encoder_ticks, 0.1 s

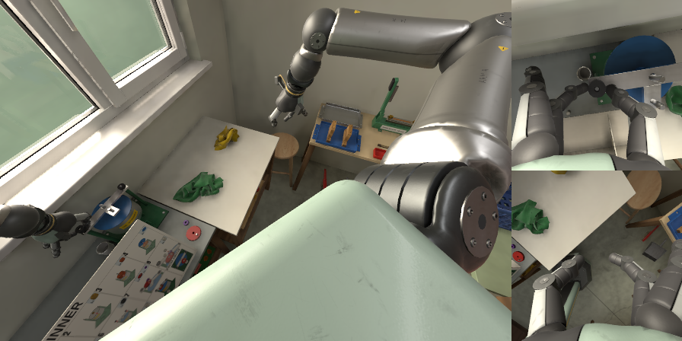R joints 127 73 -123 116 -76 0 -138, 500 -404 392, 25 -1 -97, -1 -100 0, 37, tips 0 -28 145, 23 102 129, 0 26 146, -23 102 129. L joints 96 55 -122 94 -55 -14 -121, 587 404 216, 28 13 -95, 37 -93 -2, 25, tips 0 23 145, 23 -86 142, 0 -20 147, -23 -87 142. Torso joints 843. Base. Camera 114 -38 837, 46 -30 -84, -54 -84 0
3491,2876,644,3372,1180,2048,482,37,0,-28,145,23,102,129,0,26,146,-23,102,129,3139,2674,661,3116,1427,1884,669,25,0,23,145,23,-86,142,0,-20,147,-23,-87,142,843,0,0,2048

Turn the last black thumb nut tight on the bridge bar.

3492,2877,644,3373,1179,2048,482,37,0,-28,145,23,102,129,0,27,146,-23,102,130,3104,2597,717,3040,1296,1899,997,30,0,25,145,23,-88,141,0,-23,147,-23,-87,142,843,0,0,2048
